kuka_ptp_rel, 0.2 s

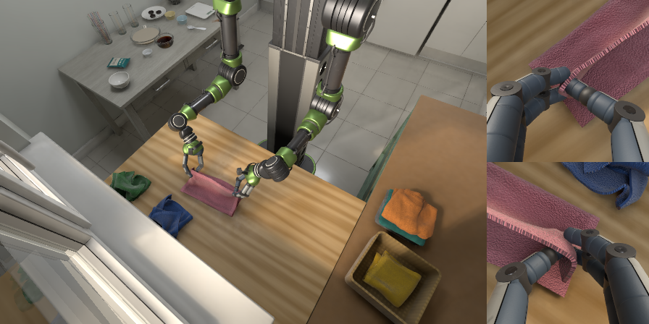R joints 9 -5 93 49 -88 21, 531 -152 859, 66 31 -68, 59 -78 22, 0, tips 0 -7 146, 12 4 147, -12 4 147. L joints -4 -9 99 48 -80 30, 503 72 866, 65 -32 -69, -60 -77 -21, 0, tips 0 5 142, 12 -6 144, -12 -7 144. Torso joints 708. Base. Camera 820 407 1833, -40 -35 -85, -57 82 -7

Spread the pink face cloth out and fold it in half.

R: PTP_REL {A1 0.03, A2 -0.39, A3 -1.12, A4 -0.18, A5 1.07, A6 -1.63}
L: PTP_REL {A1 0.04, A2 -0.68, A3 -1.47, A4 0.38, A5 1.58, A6 -2.11}
